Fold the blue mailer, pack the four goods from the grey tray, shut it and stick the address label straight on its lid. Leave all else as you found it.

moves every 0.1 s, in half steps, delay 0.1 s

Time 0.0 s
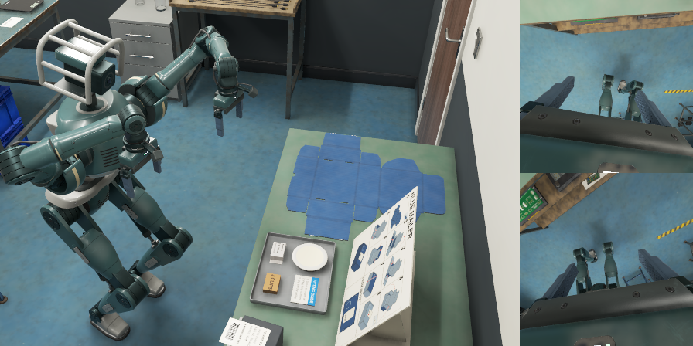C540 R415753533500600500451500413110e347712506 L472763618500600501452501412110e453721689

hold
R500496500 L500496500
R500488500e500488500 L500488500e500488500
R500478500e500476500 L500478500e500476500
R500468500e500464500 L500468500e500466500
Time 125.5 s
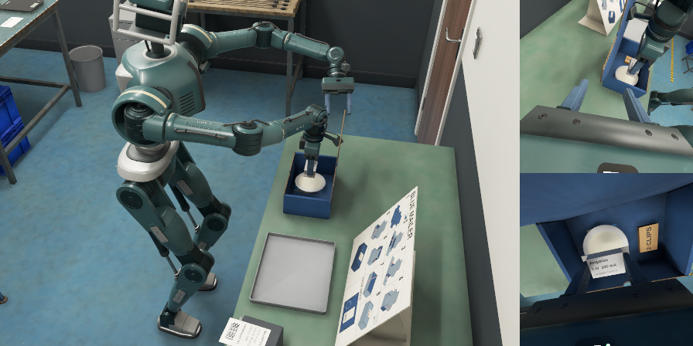C540 R542805606500600500479500402057e488732558 L567773649501562421400500500064e499732725

R500558500
R500540500500500500516
R500522500
hold
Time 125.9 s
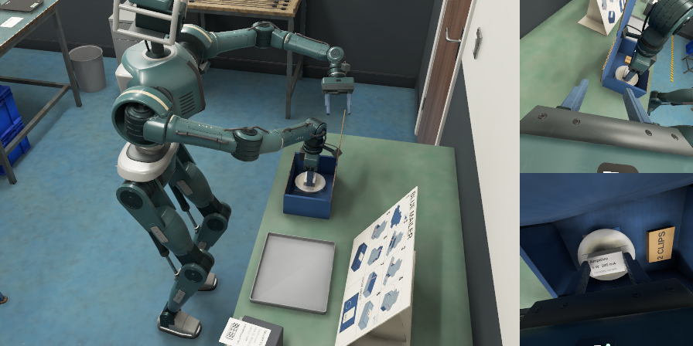C540 R542814606500600500479500402069e487738560 L567773649501562421400500500064e499732725

hold
hold
hold
R499454498
R498412496500498500497e502446473
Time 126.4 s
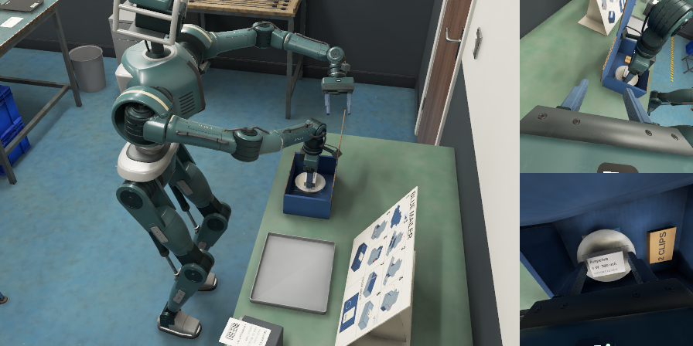C540 R542811606500600500479500402073e487736559 L567773649500562421400500500064e499732725

R494406481502492495500e500438452
R486426460505486491494
R479448433508478484500
R474462416511468478493
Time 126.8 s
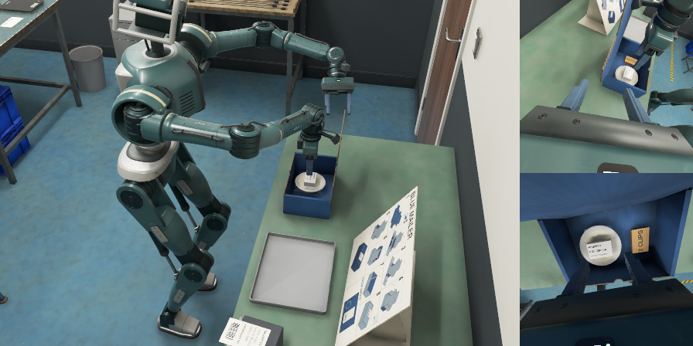C540 R539794598508600504490505401064e484726543 L567773649500562421400500500064e499732725

R469470407512464478500
R469472407512466478494e424488378
R469470409514466477500e413488387
R467470410514464477494
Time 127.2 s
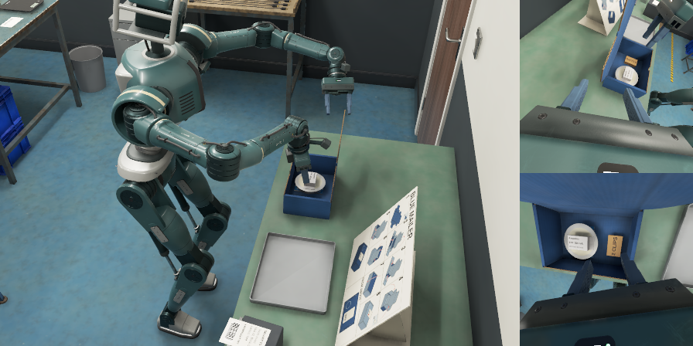C540 R532787578523596517518513402051e468723516 L567773649500562421400500500064e499732725

R468470411512464478500
R471472413512464478500
R485472420514464475500
R502474430515462474504
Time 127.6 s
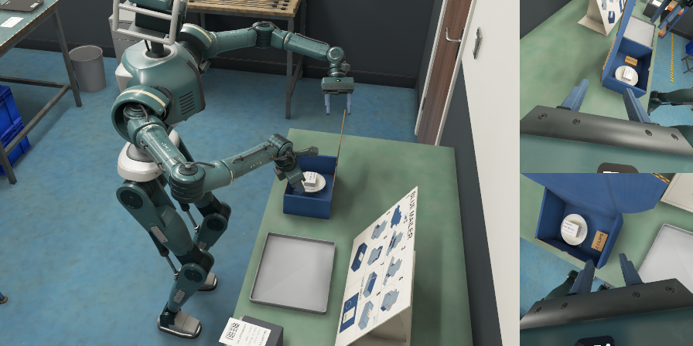C540 R526781560533588534546516412045e447725500 L567773649500562421400500500064e499732725

R526478442515458472500
R546480453516454470508
R558482463517452467500
R567482468519452466507
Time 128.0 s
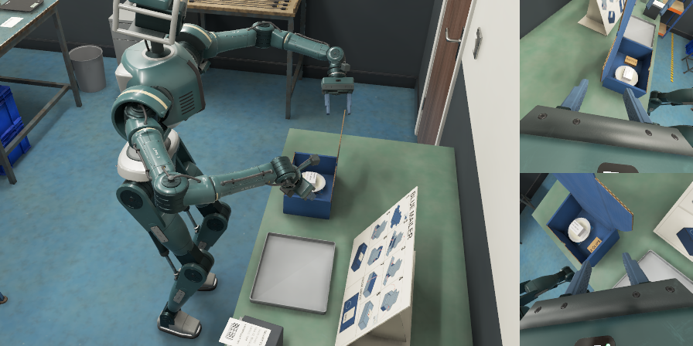C540 R535776548536576555574512434057e443730498 L567773649501562421400500500064e499732725

R568482470517454467500e557528533
R561482471515458468500e566520540
R539488480509474479500e545516531
R514496492503490490500e521510513
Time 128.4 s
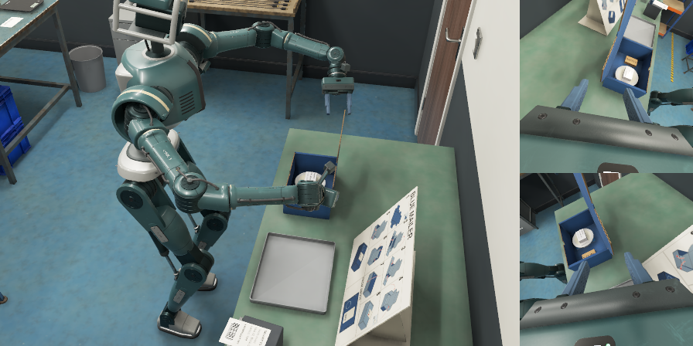C540 R547773543531562572591501459064e455735506 L567773649501562421400500500064e499732725

Re500502500
hold
R503504501500500500496 L501502497500500500496
R512520519 L508516477
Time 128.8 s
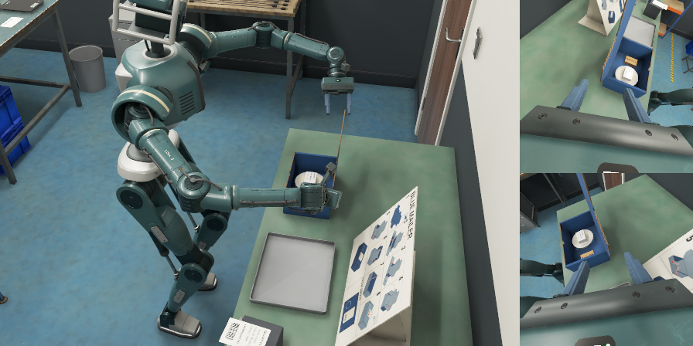C540 R547773543532562572592500460060e455736506 L567773649501562421400500500061e499732725

R522536538500500500493 L517534456500500500493
R524540544 L514542449
R517536541500502500488 L503538455500500500487
R505526533 L491526467
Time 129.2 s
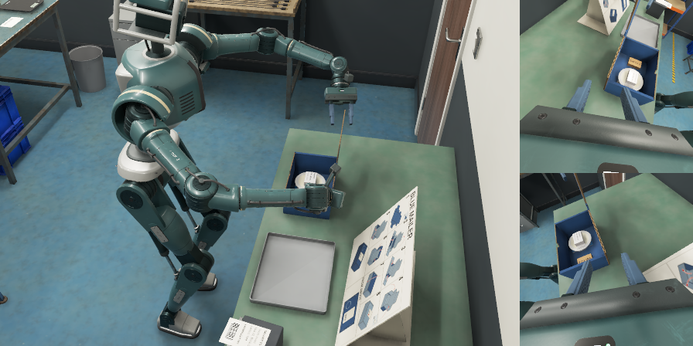C540 R551781551532562572592500460044e459740510 L569781640500562421400500500045e503736717

R495516524500500500484 L485516478500500500483
R488508513 L484508492
R485502506e491492489 L485502500
R490500502e494492491 L490500502
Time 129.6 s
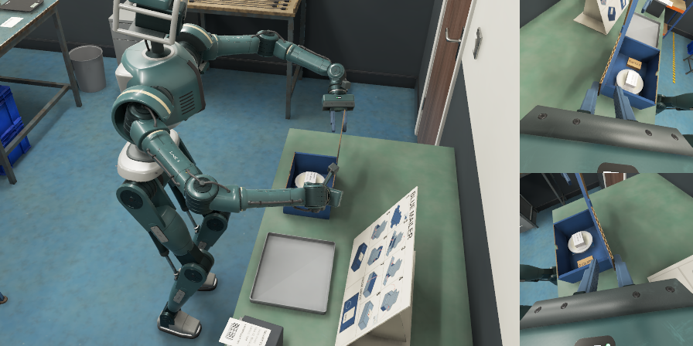C540 R549783555532562572591500460028e458740509 L566783637500562421400500500028e502737718

hold
hold
R500500500500500500472 L500500500500500500472
hold
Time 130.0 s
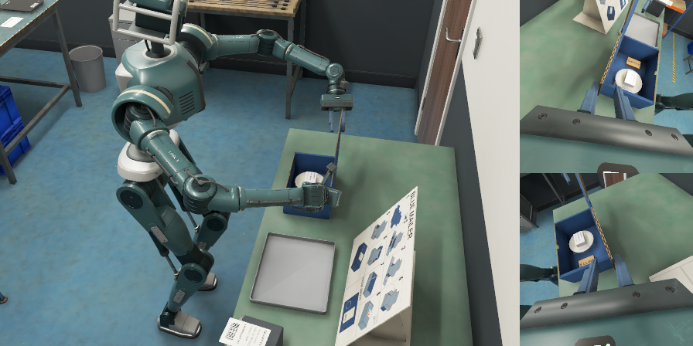C540 R549783555532562572592500460028e458740509 L565783637500562421400500500026e502737719

hold
hold
hold
hold
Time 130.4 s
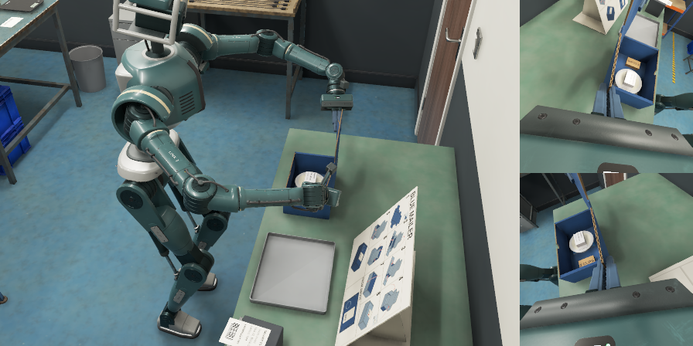C540 R549783555532562572592500460003e458740509 L565783637500562421400500500002e502737719

hold
hold
R491502504499522503500 L491502499501478502500e484486530
R482504509499542503500 L481502497501456502500e469474556
R476504514498550501500 L474502495502448499500
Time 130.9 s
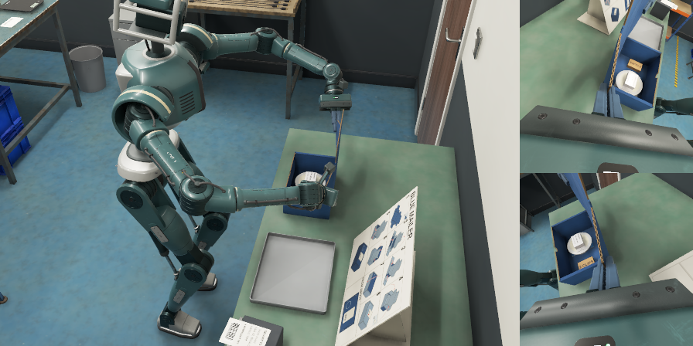C540 R547783556543561566584499446002e452739505 L563783637512562422401500485002e499735725

R478506515499548503500 L476504495503450501500
R485506515500538504500e479460480 L483504494501462502500e490452517
R489506511500526504500e494462491 L489504494501472502500e503450503
R493506509500522504500 L491504495501478502500
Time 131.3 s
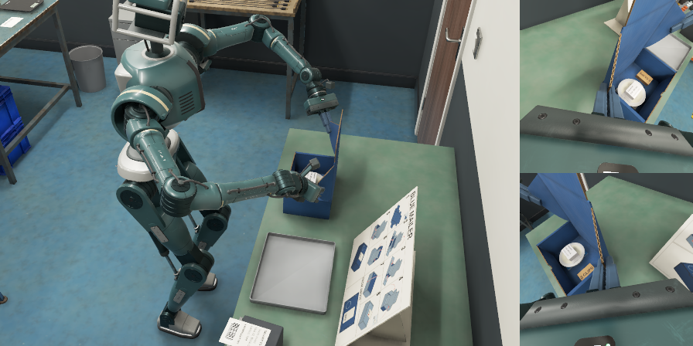C540 R544782559561561551565499424002e445732500 L559783635535561429410501457002e496725730

R492508507500522504500 L491506495502478504500
R491508510498522505500e500494500 L489506494502478504500e502482495
R491508510498524505500e498512501 L488506492502476504500e500520504
R492508512500526504500e499526503 L490506491502474504500e495544504
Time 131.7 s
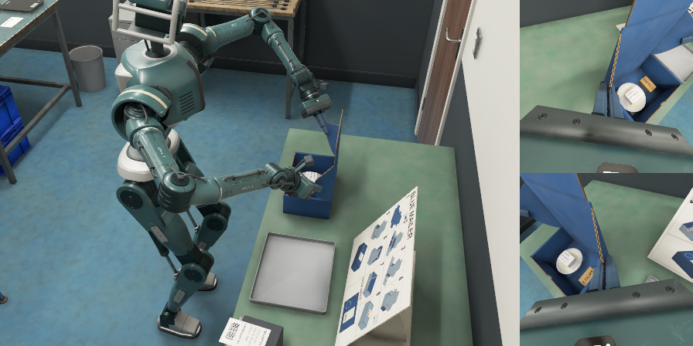C540 R542782561569560540551499414002e444730499 L557783634546561435418501442002e496723730

R492508512500526504500 L490506491502472504500e499542498
R492508516500534504500 L489508489502464504500
R493508520500542504500 L488508486502456504500
R494508522500548504500 L488508481502450504500
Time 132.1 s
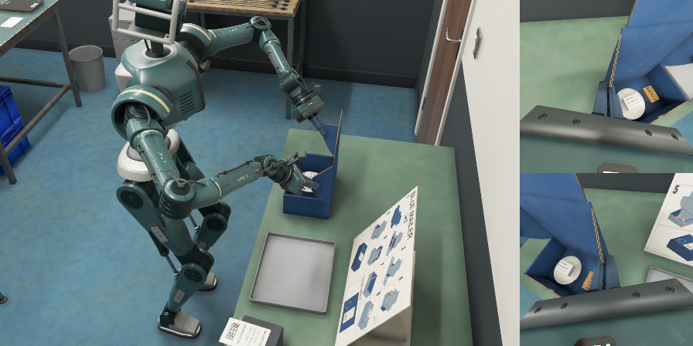C540 R541782564577560521527499404002e446738501 L554783631561560449436501423002e496732728

R495508524502550504500 L490508480502450504500
R497508525502550504500 L492508480500448504500
R499508524501550502500 L492510480499448503500e537530422
R496512523500546496500 L491514482497452497500e531530423
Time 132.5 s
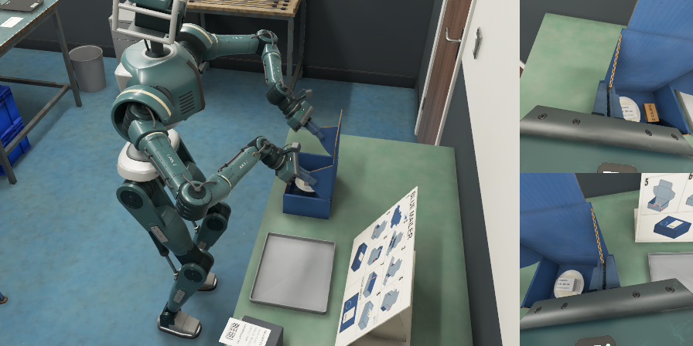C540 R540782569580559492490499401002e457747511 L551782627576559475469500405002e504740715

R493516520500538489500 L488516487495460489500
R487524516499526477500e517538536 L485524495494472479500
R480532510496514465500 L482532503491484467500
R476536505493504457500 L480538508490494459500
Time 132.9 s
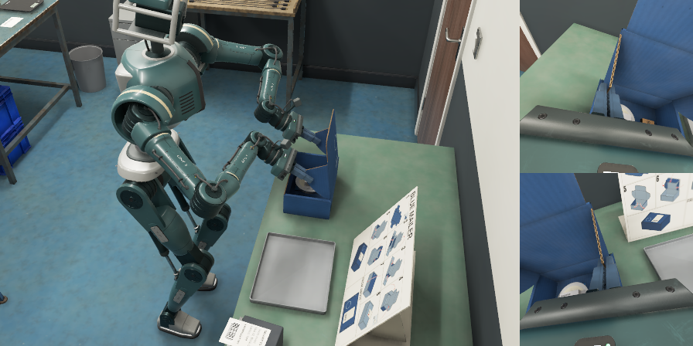C540 R537786573587542474471502404002e461756519 L547786624590542488488498401002e505749704

R478540500491498456500 L483540511493500455500
R481540497489496457500e474538506 L486542512494502455500e482544492
R483540494489494457500e480534508 L487540512495504457500e485538489
R488530496492496471500 L491528510498504473500
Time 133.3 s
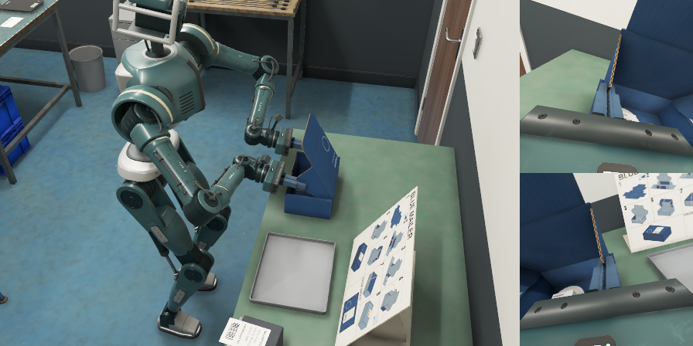C540 R533793573597507476476502403002e455765521 L543794626598506482482497402002e501759703

L496514506500500489500
R497506497
hold
L502502504501498502524
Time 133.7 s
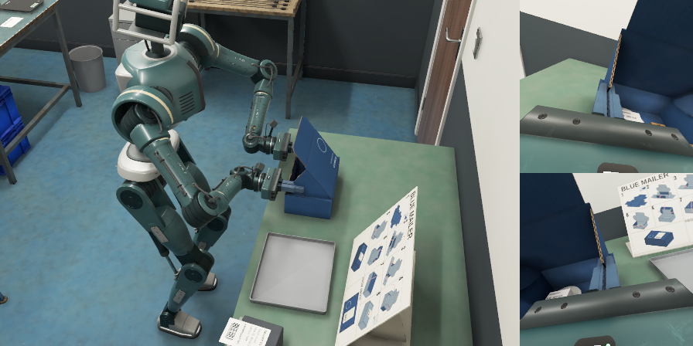C540 R532795574597501477477501403002e455766521 L542795626598501481481498402002e500761703

hold
L502500499499498503500
L501500497
L497500499
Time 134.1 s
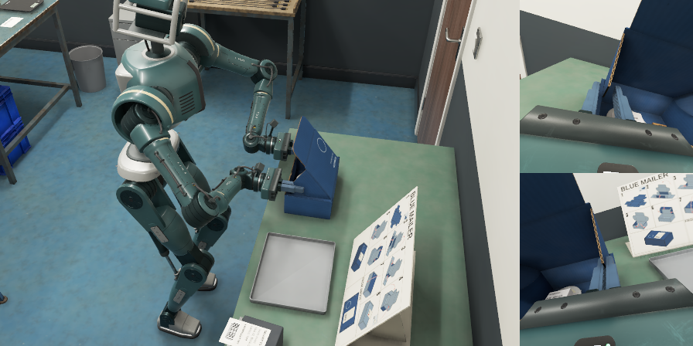C540 R532795573597501477477502403002e455766521 L543795627598502482482498402026e500761703

L473496509503502503500
L439490520505504507508e491496525
L442474539514508523500e495464556
L471452555527516539507e497416594
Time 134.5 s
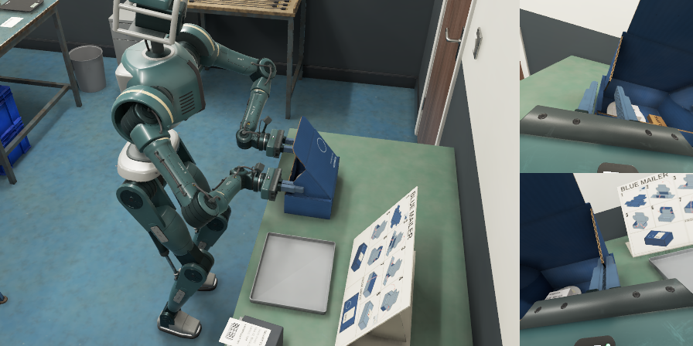C540 R532795573597501477477502403002e454766521 L533793631597511479479501402034e499758709

L492440559534522547500e490386608
L495438556538524545504e476380600
L496442538541530533500e472390579
L500450517544538519503
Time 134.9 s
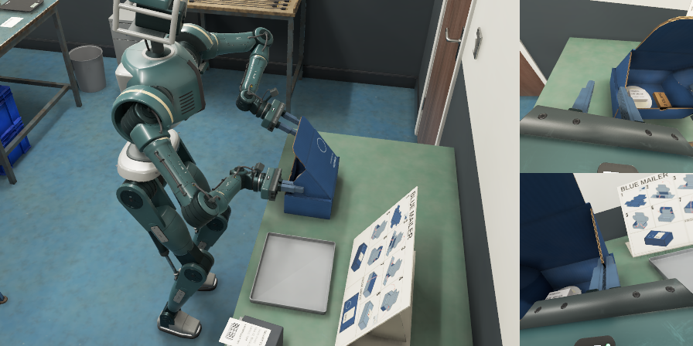C540 R532795573597501477477502403002e454766521 L532780643584546471459519411043e495734730

L504458500546544507500
L507460491548546500500
L508462488546548496500
L508464488548550496505
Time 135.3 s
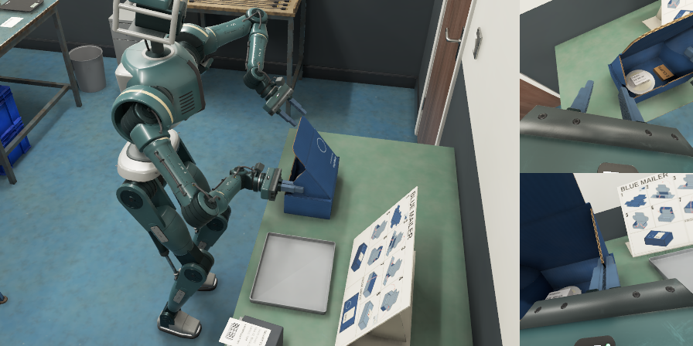C540 R532795573597501477477502403002e454766521 L533772642572559463433544440046e492720735

L508466488548550496500e499436492
L508464488548548496503
L506464489548548496500
L506464489548550496503
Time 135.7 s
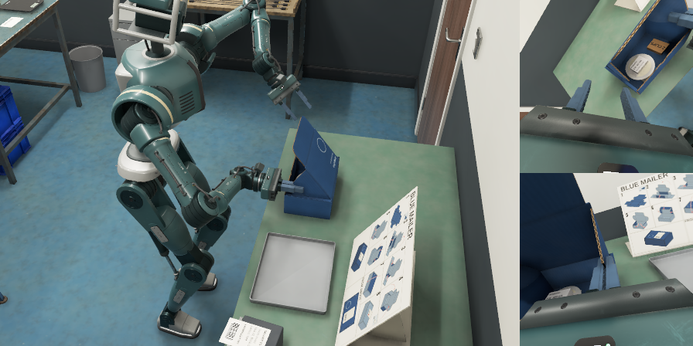C540 R532795573597501477477502403002e454766521 L535764639560570462421560486054e492707732

L507466491548550496500
L507466491549548497503
L508466488545544499500
L507468480541538500503e514448449
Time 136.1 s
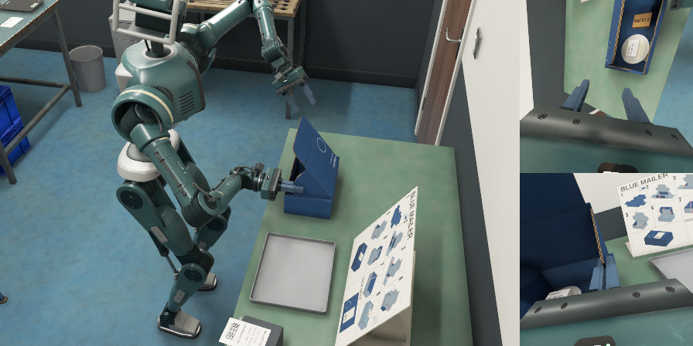C540 R532795573597501477477502403002e454766521 L537756637549581469426558535060e493695726

L509476459533522506500e525450425
L513484436521500513503e535458401
L513490415510480520500
L513494404505468524503
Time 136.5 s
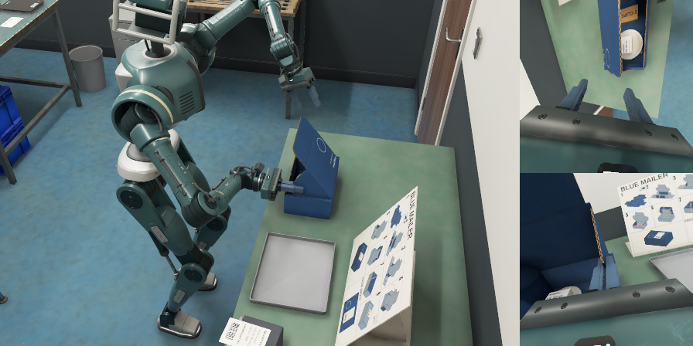C540 R532795573597501477477502403002e454766521 L539752625540590482423544546066e500686706

L512496396504464524500
L511496394503464523505e521504366
L503512417501470519500e511510394
L491536447501480513500
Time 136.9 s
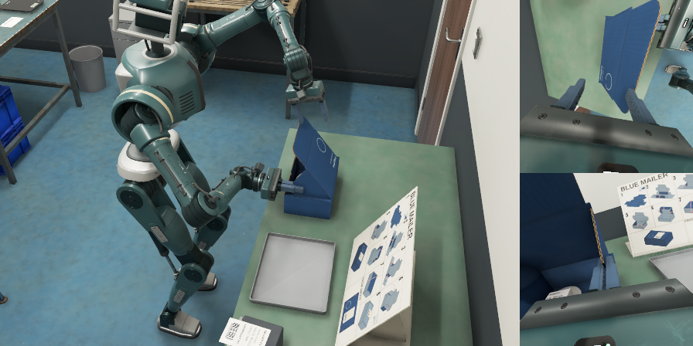C540 R532795573597501477477502403002e454766521 L541752604527596494407528525074e505687678

L479560480499490503500
L468570500497496493497
L473576507496498484500
L491582504495500478487e503510492
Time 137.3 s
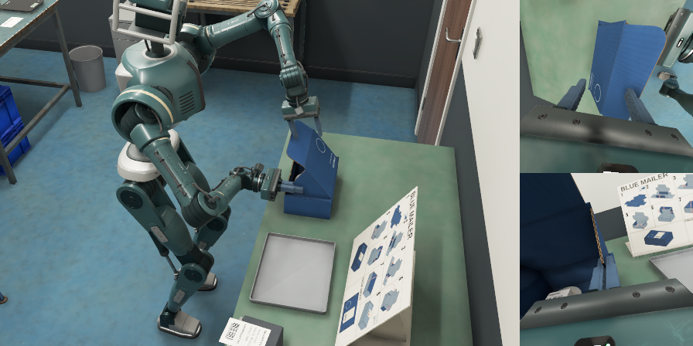C540 R532795573597500477477502403002e454766521 L535766602531595494407531519071e506690676

L513574499496500474500e503510481
L528558495494500470480e502510478
L530540494492502471500e501506480
L528526495494502474478e502508484
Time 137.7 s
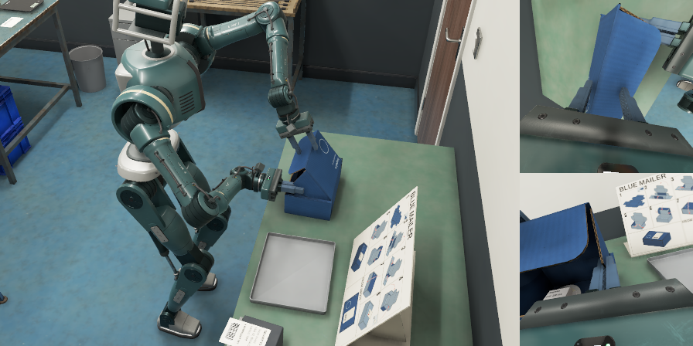C540 R532795573597501476476500403002e455766521 L538778601548587489415549518043e507692671

L526514496496500480500
L520516496498500486476
L516516498498500490500
L511516500
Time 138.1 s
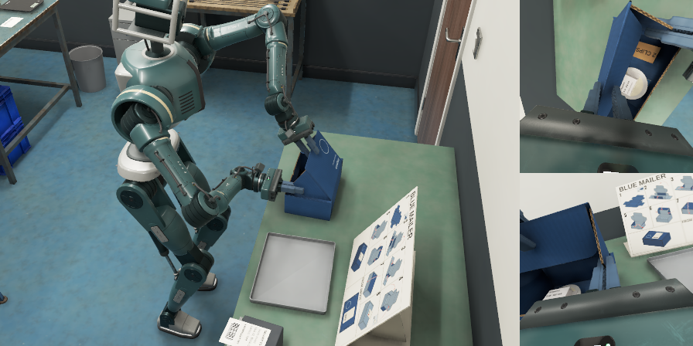C540 R532795573597501476476500403003e455766522 L543779600559580487422560517015e507693669

L505516502
hold
hold
hold
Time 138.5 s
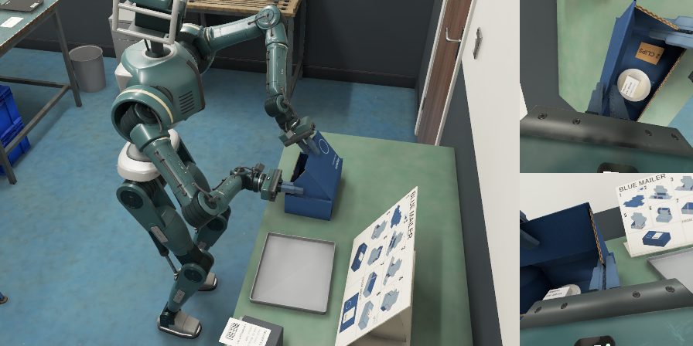C540 R532795573597501475475500403002e455766522 L543780600559579487423561517014e507693669

R500500500500500500500
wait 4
R500500500500500500500
hold
hold
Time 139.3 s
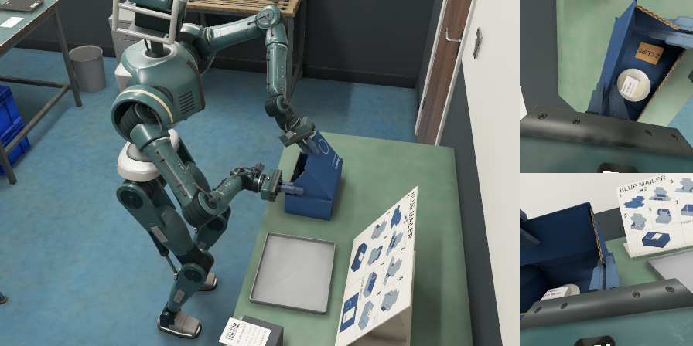C540 R532796573597500475475499403002e455766522 L543780600559580487422561517013e507694669

hold
R502500499502500499516
hold
hold
R500502500501500502500
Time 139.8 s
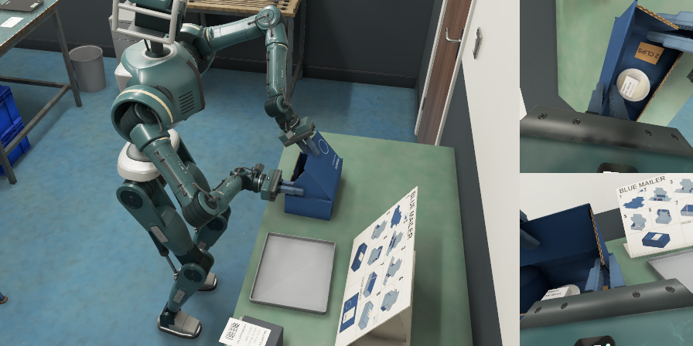C540 R532795573597500475475499403018e455767522 L543780600559580487422560517013e507694669

R484502504505498502500
R445500514507496501500
R420498505503498503506e468506479 L502512504498500496500
R426498467e459488458 L496520506498500484500e510526503
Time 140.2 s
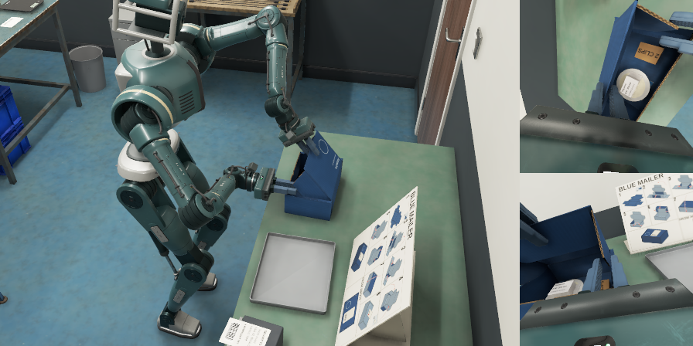C540 R522795574597502477477502403020e450768519 L543780600560579486423561517013e507694669

R442500427493500503507e448466437 L491528506496502474500e515542500
R448498400473498509500e434446423 L491530504492504469500
R449494387459498515500e424430421 L488528503492504469500
R447494381451498518500e419420427 L488528503492504469500e512554487
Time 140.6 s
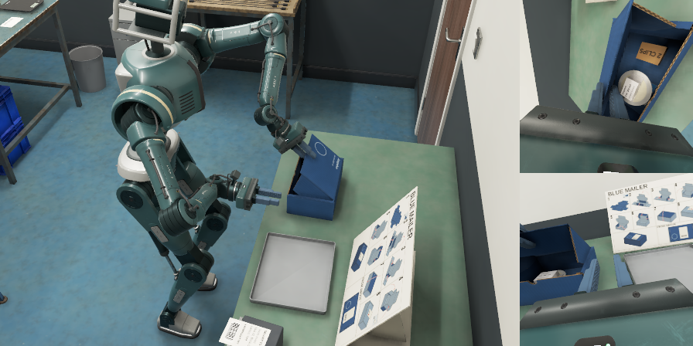C540 R509794555597505477478484404027e437757504 L540785600575563481438577515013e509701667

R449494380447498519504e410416439 L488530503492502469500e513572495
R449494380446498520500e402418451 L491530504492502469500e513582495
R449494380447498519500 L491530504493500468500e509584494
R446492379447498519500 L491530504493500468500e503584490
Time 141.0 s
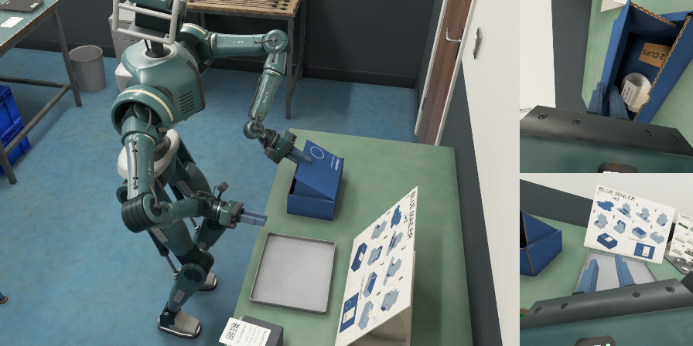C540 R498793529597510476486445418031e416739493 L537791601587543477458590511013e512718665

R446492379446498520504 L487528505494500479506e500574500
R446494379446498520500 L485518506500500506500e504546531
R446492379447498519500 L483508507507500527512e507510543
R446492379447498519500 L483504507511502537500e505482535
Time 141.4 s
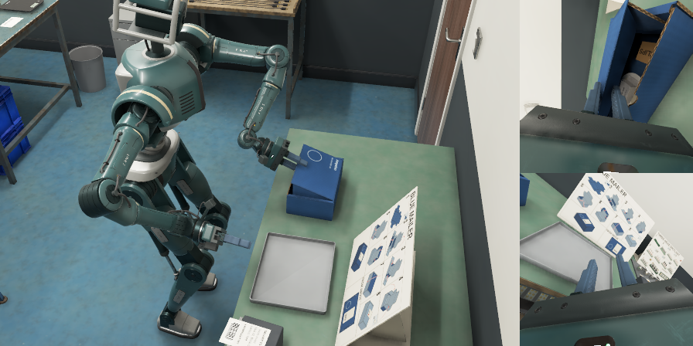C540 R486791503595515473498416446035e394725493 L534795602587544477458590511027e513727670

R448492379447498519504 L484504504511502537503e505472528
R449494380447500519500 L486502503509500537500
R449498385453500517500 L488502503510500539500
R457506394462498513500 L490500502511500537500
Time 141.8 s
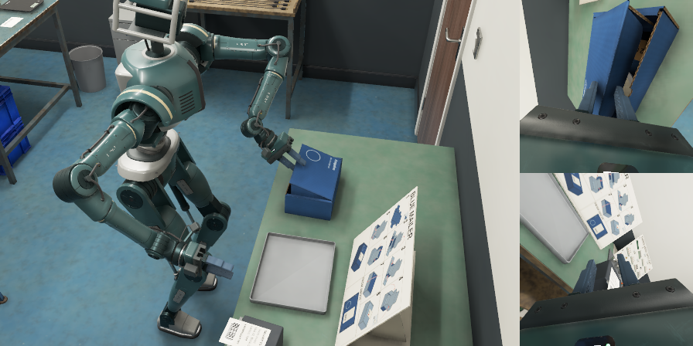C540 R474790478593517468512402481039e383717497 L531795603571568481434574517031e513721675

R465520404473500509500 L492500501511500537505
R474534416486500503500 L490500502510500539500
R481542426496500502500 L490500502510500539504e499480509
R482546430 L491504504510500541500
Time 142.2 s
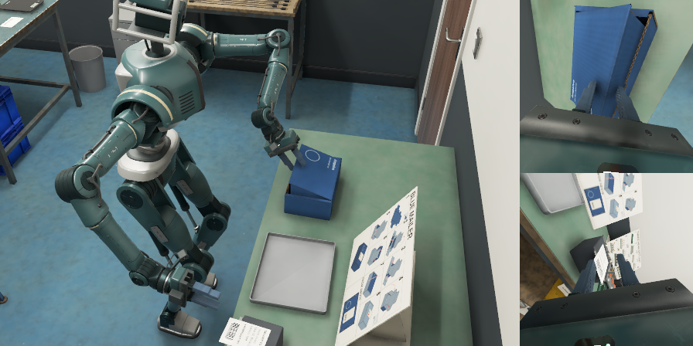C540 R468796459593517467516402494039e388720495 L529795603549586487417551522041e513717678

R484540440 L491504504511500543504
R492520469 L490506502512500545500
R499506492 L490506502512500545504
L488506503511502543500
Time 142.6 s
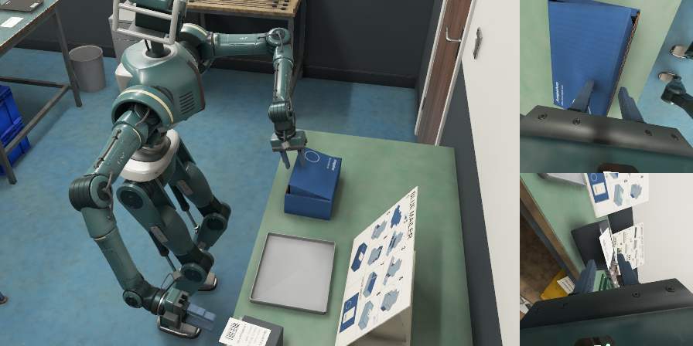C540 R465801451593517467516402494039e393725493 L527796603519598495405520525050e513718677

L488512503509502537500
L492524501506500526500
L494532502
L496536502
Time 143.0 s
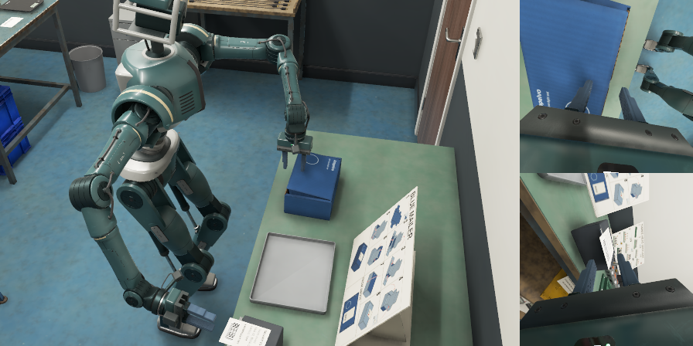C540 R465801451593518467517402494039e393725493 L526799604500600500403500526050e513723675

L496534502
hold
hold
hold
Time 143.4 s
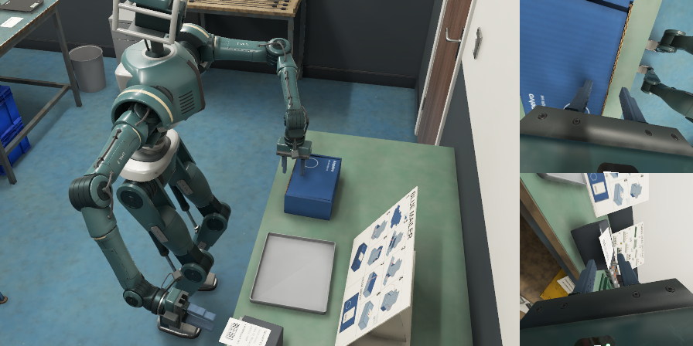C540 R465801451593518467516402494039e393724493 L526803604501600499403501526050e513725675

R500500500
R502500499500500500492 L499506503502500504497
R520504496 L504484509501500502500e502484504
R546510490500500500485 L512456519500500500491
R556510488 L533450538498500496500
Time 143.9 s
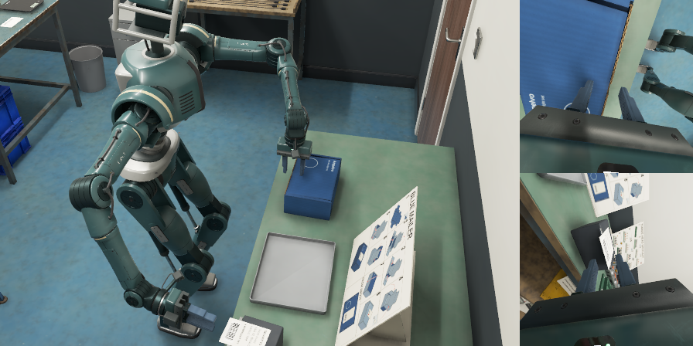C540 R468802450593518467517402494026e396726493 L526801605501600500403501526042e513722677

R551508488500500500478 L548470560500500494490
R533504491 L561484575500500494500
R513500495 L563488576498500494490e494486561
L563486574497500493500
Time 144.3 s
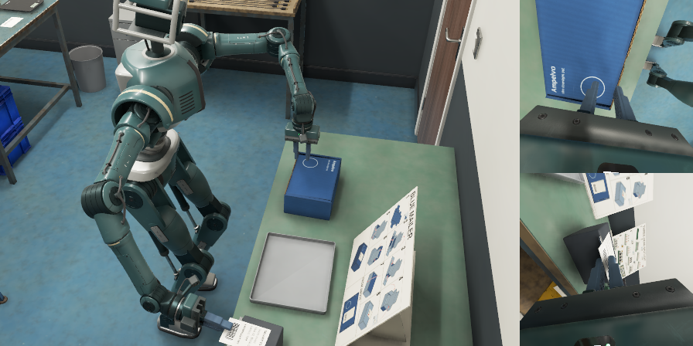C540 R477803448593517467516402494002e400729492 L537794618504600499404505526024e513719690

L560486573499500492490
L562488572499500492500
L563488574499498492489
L562488572499500492500
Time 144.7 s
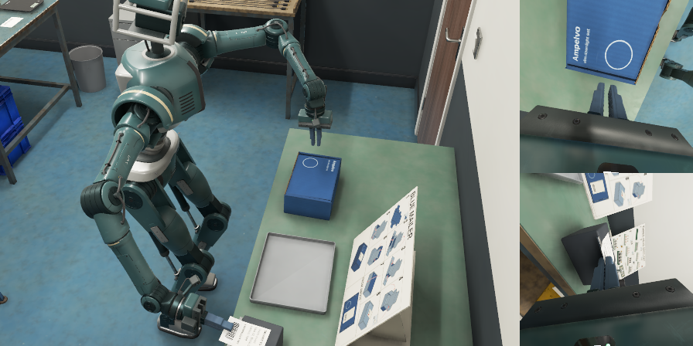C540 R477803448593517467516401495000e399729492 L550791634510599497404511526005e510718702

L561488570499500492500e485494543
L539492549e491492525
L516496519
hold
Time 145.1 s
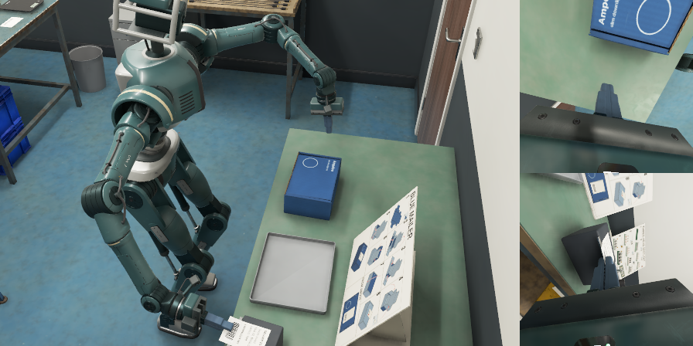C540 R477803448593517467516401495000e400729492 L560789647514599496404515526000e509717707

hold
hold
hold
L499500498
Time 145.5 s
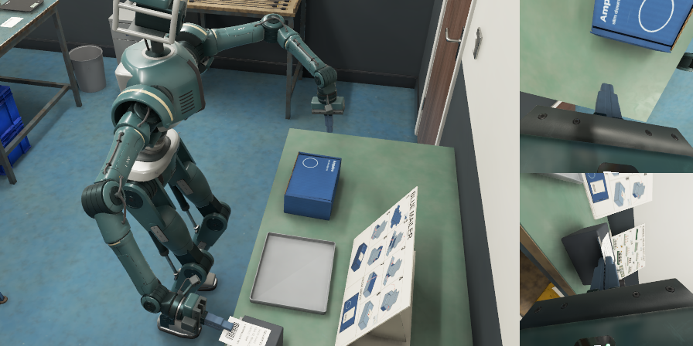C540 R477803448593517467516401495000e400729492 L560789647514599496404515526000e509717707

L498500496
hold
hold
hold
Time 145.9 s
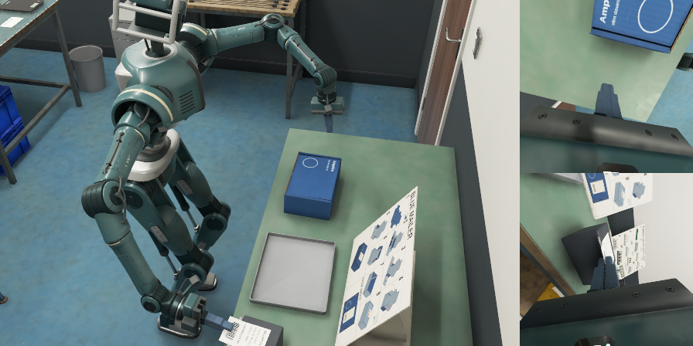C540 R477803448593517467516401495000e400729492 L560789646514599496404515526000e509717707

R494484500
R488464503
R479442506500500500500 L500500500499500498500
R479432511
